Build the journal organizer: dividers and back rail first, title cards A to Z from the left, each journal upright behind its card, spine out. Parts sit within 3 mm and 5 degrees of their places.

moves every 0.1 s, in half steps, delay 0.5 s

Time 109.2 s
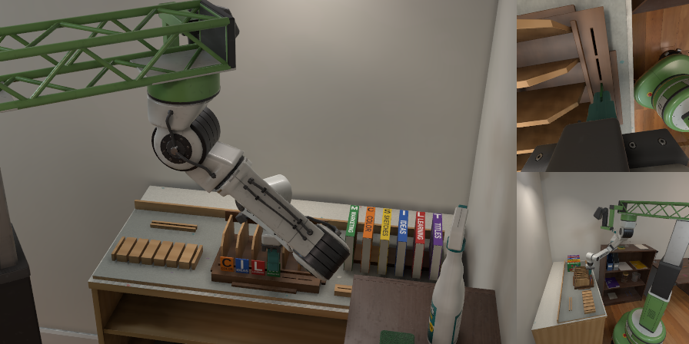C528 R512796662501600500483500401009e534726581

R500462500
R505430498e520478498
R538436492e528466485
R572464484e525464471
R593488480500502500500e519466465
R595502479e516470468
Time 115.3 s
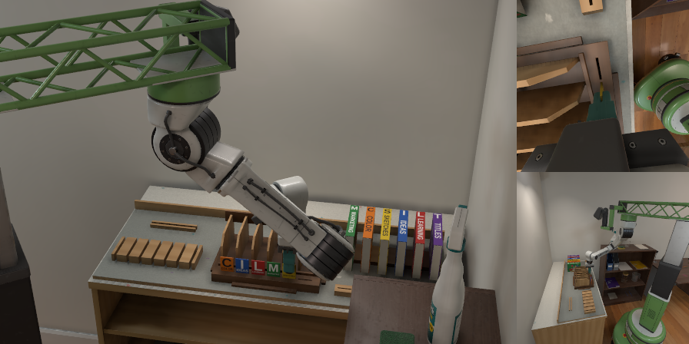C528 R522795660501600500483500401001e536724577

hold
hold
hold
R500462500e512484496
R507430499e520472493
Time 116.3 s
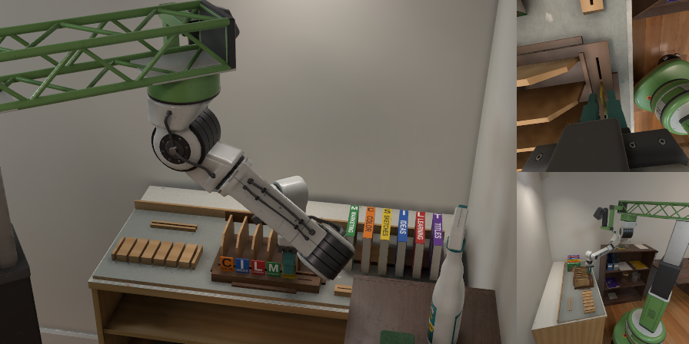C528 R523791660501600500484500401016e538721576

R600508479e512476486
R600508479e511478489
R598508478e510478496
R598508478501502498500e511480500
R597508480e512482507
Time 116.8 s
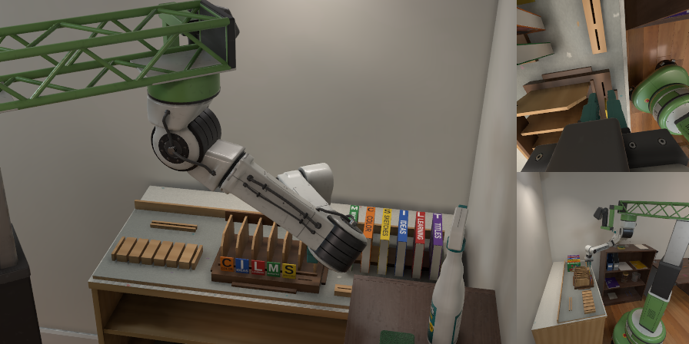C528 R540784656501600500483500401016e542714571

R586518481500502500500
R572530482
R542548492
R516554498
R500538500
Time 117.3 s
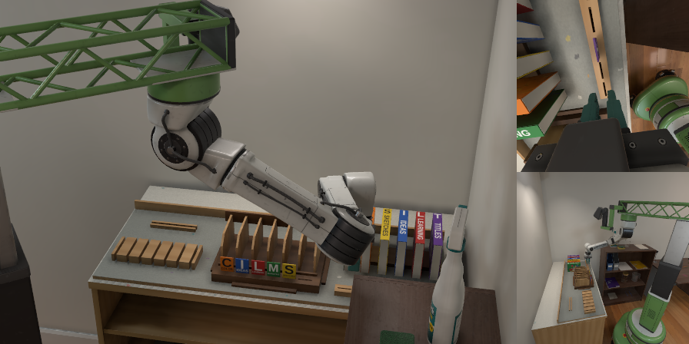C528 R568787650501600500481500402016e545707570

hold
R498500499
hold
hold
hold
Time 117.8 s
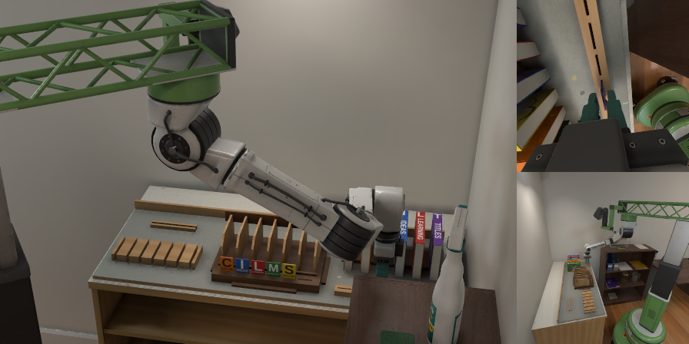C528 R581797647500600500481500402016e544711575

R500500500500500500483
hold
hold
hold
hold
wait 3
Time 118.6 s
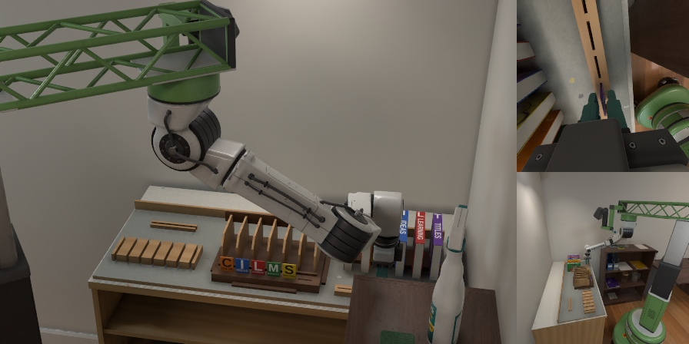C528 R581798647500600500481500402016e544711574

R500480500e507486494
R493464501e510480487
R462464508e503488482
R426476517e492506482
R403480520e487514484
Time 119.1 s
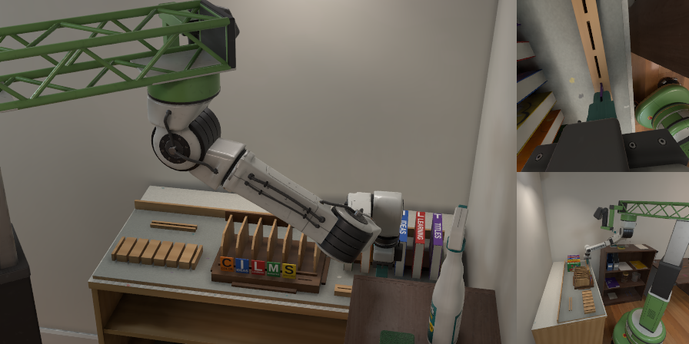C528 R581798647500600500481500402001e544711574

R395482524e487516490
R392484525e488518497
R391488524e488522504
R391494524e485528509
R396500522e483530515
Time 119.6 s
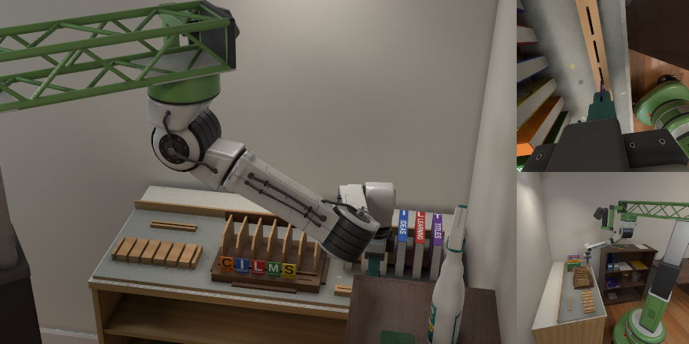C528 R573792649501600500481500402001e545709571

R417512518e484528517
R445522512
R472518506
hold
hold
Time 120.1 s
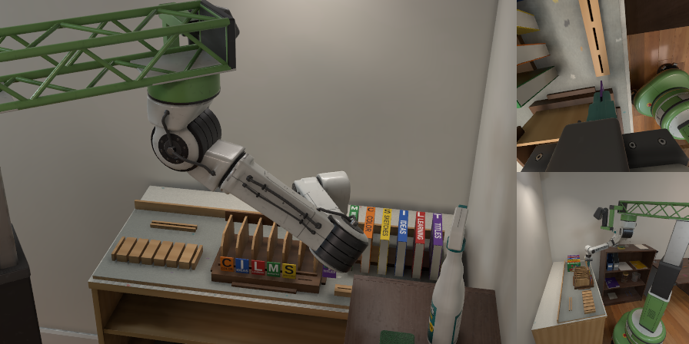C528 R543788656501600500481500402001e540716572

hold
R502502501
R500504500
R499508502
R499512502
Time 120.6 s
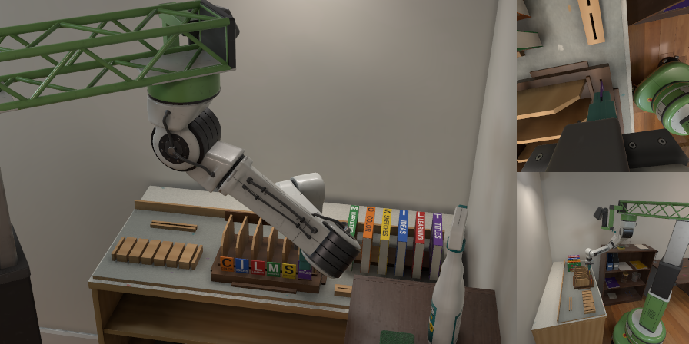C528 R533792658501600500481500402001e538720573

R500516500500496500500
R500518500500494500500
R500512500
hold
hold
hold
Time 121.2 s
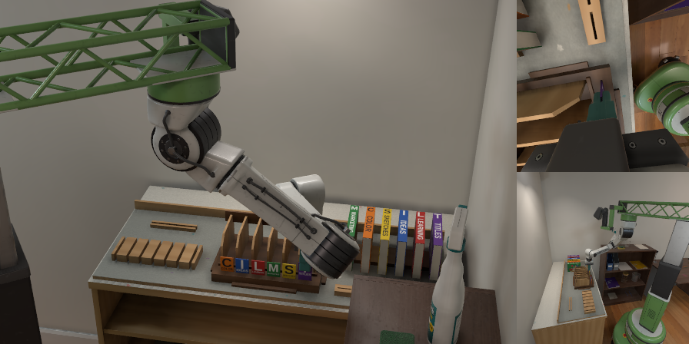C528 R533794658500600500481500402001e538721574

R500502500500498500533
hold
hold
hold
hold
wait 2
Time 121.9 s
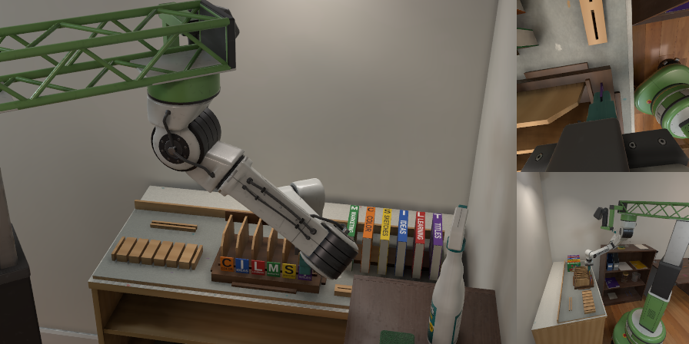C528 R533796658500600500483500401001e537721574

hold
hold
hold
R500462500
R500426500502504501500e518474492
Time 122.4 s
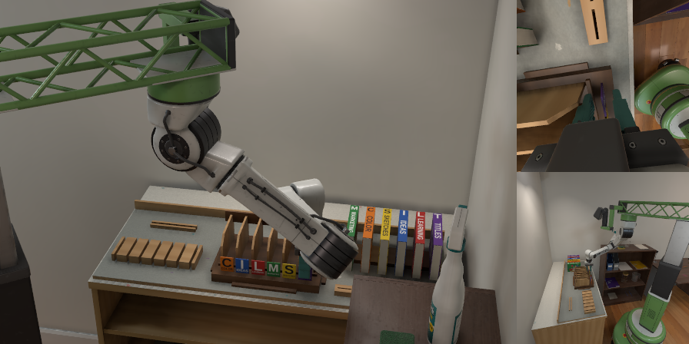C528 R533796658501600500484500401034e537721574

R506418507506516502500
R511432515508528506500
R518446525511534509500
R526458530511534509500
R536474539511536509500e497506512
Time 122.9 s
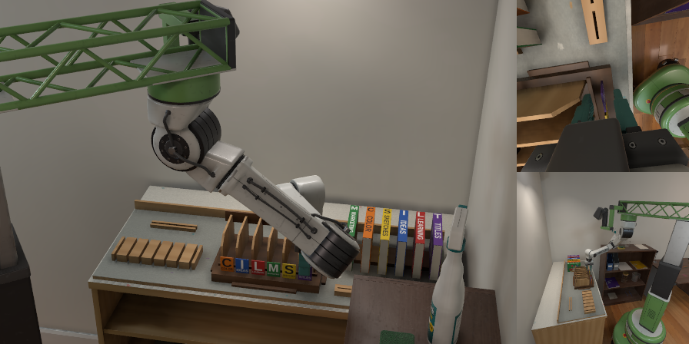C528 R533789658500600501483501401034e539718573

R540486545511536509500
R545494549512536507500
R547496550512534507500
R548496550512534507500e497512529
R548496550512536507500e500508530
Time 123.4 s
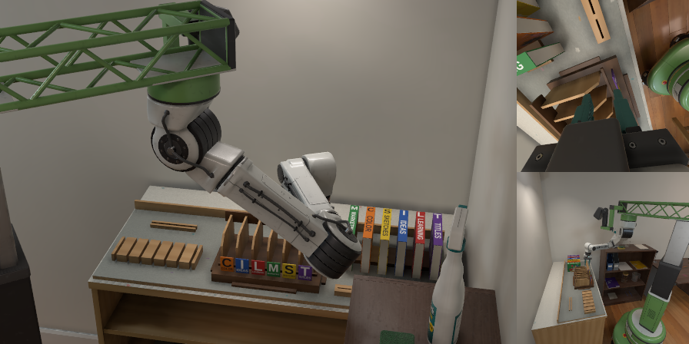C528 R539776665495599511455507411034e539719573

R548496550512536507500e499508530
R547496550512536507500e498508532
R548496550512536507500e497506533
R549496549512536507500e499506534
R549496549512534507500e499504534
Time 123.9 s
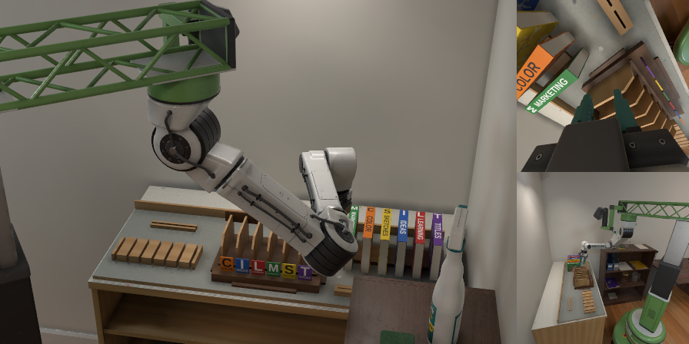C528 R551774677493597523429511431034e538722580

R548496550512534507500e500502537
R548496550512536507500e499500539
R549496549512536507500e499500539
R549494549512536507500e499498539
R547496548512536507500
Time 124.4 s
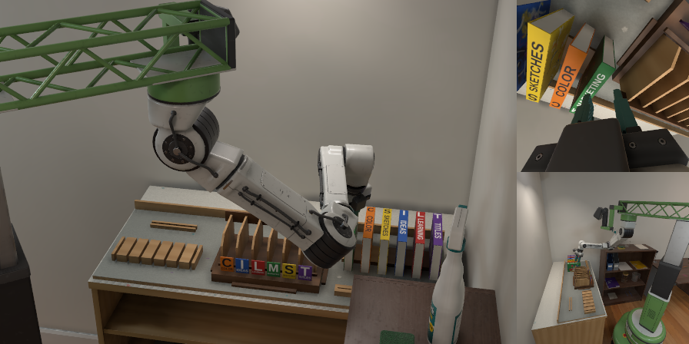C528 R564773690495594535410511458034e538723589

R541508541513536505500e485514537
R531522530511534505500e469530533
R517536516510532506500e458542524
R507540505508528506500e452546517
R502536501507520503500e459538511
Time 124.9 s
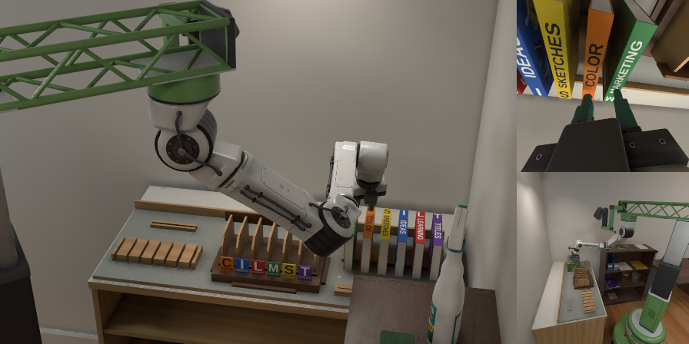C528 R576773703501589545401507490034e538723600

R500526500506514502500e471526507
R500516500
hold
hold
hold
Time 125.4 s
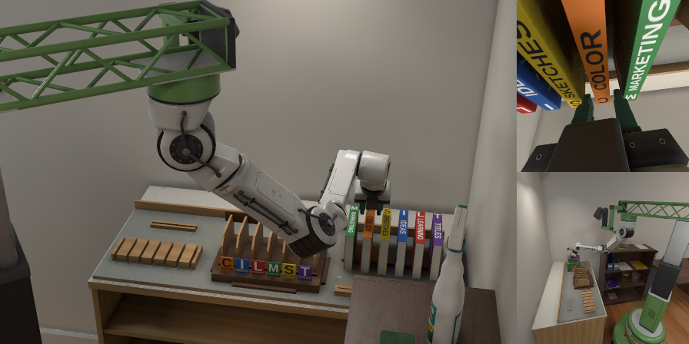C528 R581781707509585551401501516034e528732606

R500498500500500500465
hold
hold
hold
hold
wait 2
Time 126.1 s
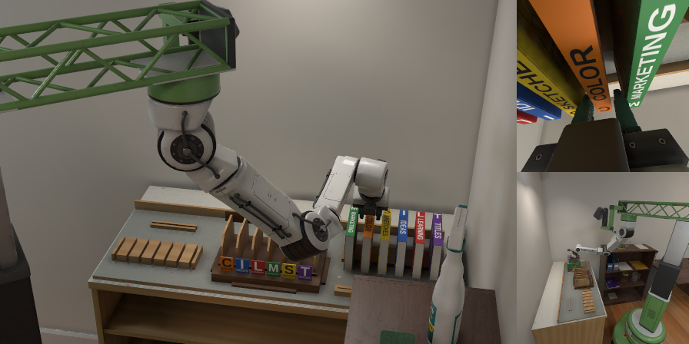C528 R581783707510585552402500519034e526733606

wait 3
R498474495505502498500e483516495
R496446490512502496500e465532490
R495426481523500497500e454540481
R495420474530500495500e453538467
R496416468535500493500e452536459
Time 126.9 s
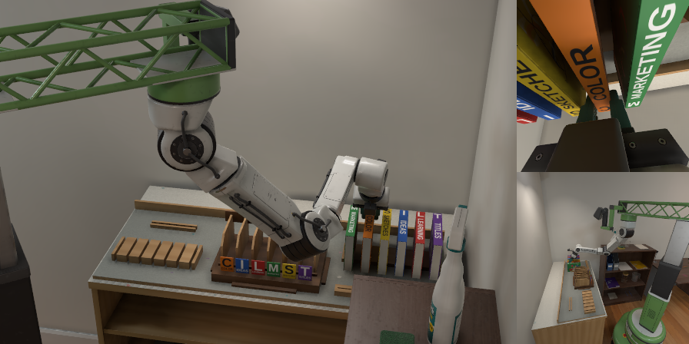C528 R581783707510585552402500519023e526733606

R495412465538500492500e452534459
R492414462540500493500e449532461
R493418460540500493500
R491424459540498493500
R490430457540498493500
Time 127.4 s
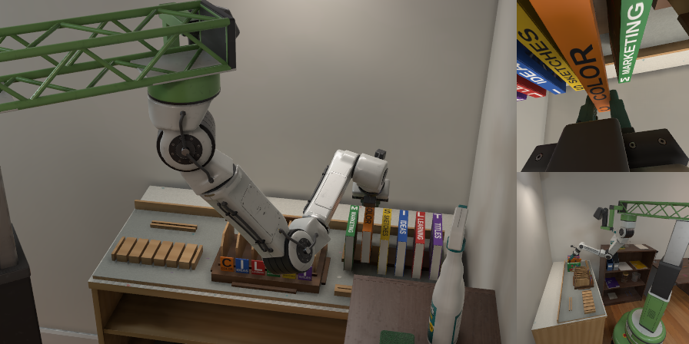C528 R580766702515571569402501520023e515743600

R489434454540500493500
R486438455540500493500
R474446459538500492500
R454456464535500493500
R423472477530500495500
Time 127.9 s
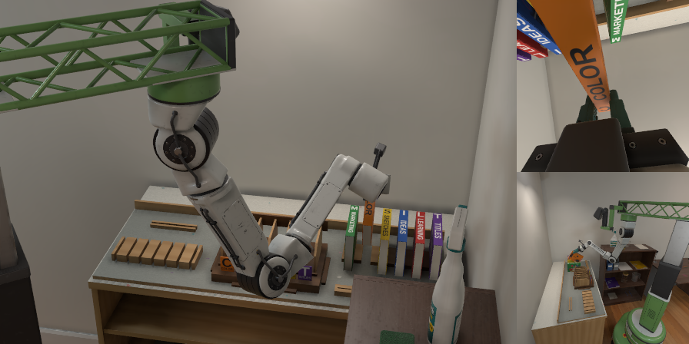C528 R577745691518541589402501520023e501750592

R396488489526500495500
R382498497521498496500
R380500498521498496500e350490559
R382502499521498496500e351476557
R382504499521498496500e356462551
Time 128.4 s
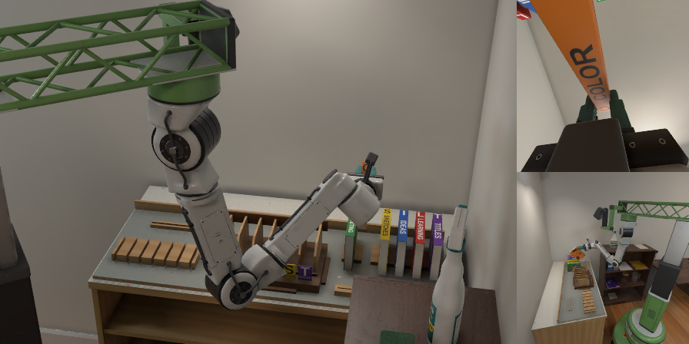C528 R567733681520510597402500521023e480756594

R380506498521498496500
R379506500521498496500
R379508500521498496500
R379508500521498496500e390438509
R379510500521498496500e402434502
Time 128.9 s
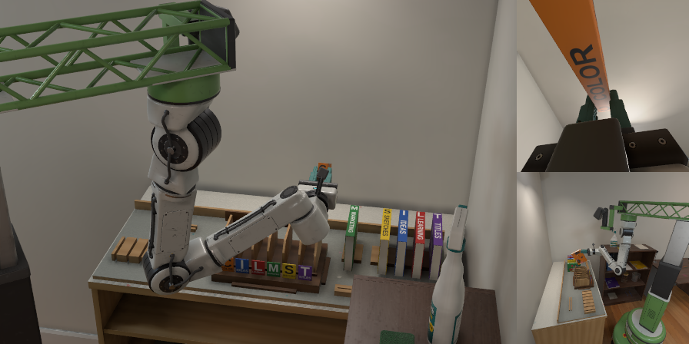C528 R537734680521491597402501521023e441752608

R379510500521498496500e414434494
R379514500521496496500e425438488
R385518500521496496500e441448486
R415530495521498496500e470474488
R450542490519498497500e499502491
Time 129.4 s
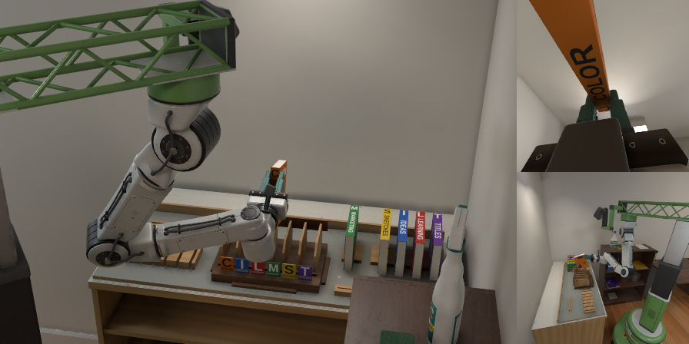C528 R507736679520472594402501521023e411737612

R480534492512498498500
hold
R497500501
hold
hold
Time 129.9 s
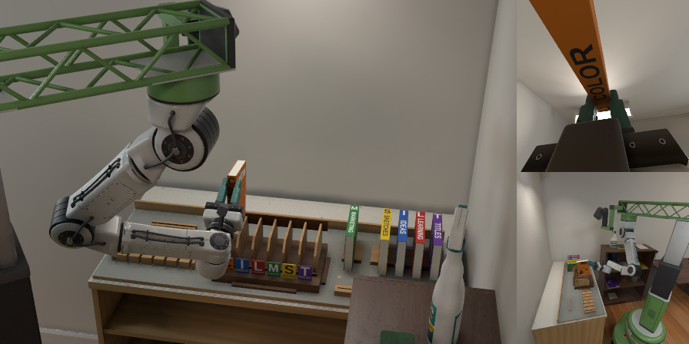C528 R483742678518455588402501521023e399726610

hold
R498526499507498499500
R499554497512498496500
R500570500514500497500
R501570503
R501566507
